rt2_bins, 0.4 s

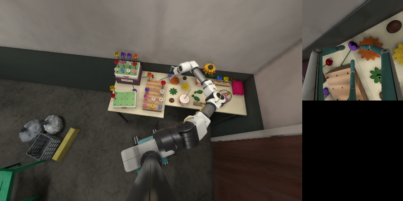R 625 -473 87, 40 5 -91, -91 -8 -41, 60, tips 0 -36 200, 32 18 200, -31 18 199. Base. Camera 29 -31 1177, 34 -12 -93, -34 -94 0

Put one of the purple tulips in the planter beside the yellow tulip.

0 139 130 103 128 128 128 167 128 128 128 128 128 128 128 128 128 128 128 128
